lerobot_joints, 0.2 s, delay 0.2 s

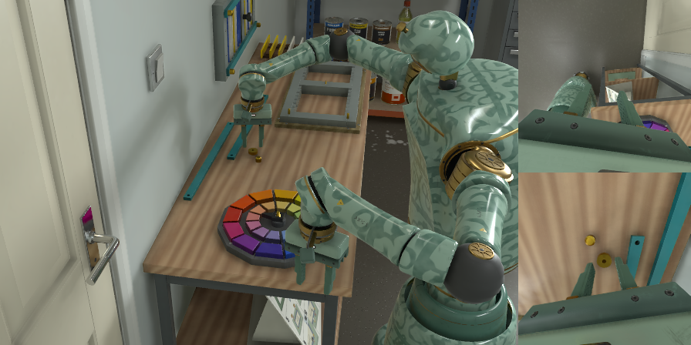R joints 111 57 -110 86 -113 91 -92, 565 -390 41, 1 -1 -100, 100 4 1, 38. L joints 120 76 -97 121 136 -116 144, 432 356 146, 0 0 -100, 87 -49 0, 48. Torso joints 207. Base. Camera 528 1282 973, 1 -85 -53, -100 -1 -1
{"right_j1.pos": 111.2, "right_j2.pos": 57.2, "right_j3.pos": -109.9, "right_j4.pos": 85.6, "right_j5.pos": -112.9, "right_j6.pos": 90.8, "right_j7.pos": -91.8, "right_grip.pos": 34, "left_j1.pos": 120.1, "left_j2.pos": 76.4, "left_j3.pos": -97.5, "left_j4.pos": 121.2, "left_j5.pos": 136.1, "left_j6.pos": -116.2, "left_j7.pos": 144.5, "left_grip.pos": 43, "t1.pos": 206.7, "forward.pos": 0.0, "left.pos": 0.0, "turn_left.pos": 0.0}

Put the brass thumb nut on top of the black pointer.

{"right_j1.pos": 107.6, "right_j2.pos": 56.9, "right_j3.pos": -109.5, "right_j4.pos": 84.0, "right_j5.pos": -112.1, "right_j6.pos": 87.5, "right_j7.pos": -91.0, "right_grip.pos": 34, "left_j1.pos": 120.1, "left_j2.pos": 76.4, "left_j3.pos": -97.5, "left_j4.pos": 121.2, "left_j5.pos": 136.0, "left_j6.pos": -116.2, "left_j7.pos": 144.5, "left_grip.pos": 43, "t1.pos": 206.7, "forward.pos": 0.0, "left.pos": 0.0, "turn_left.pos": 0.0}
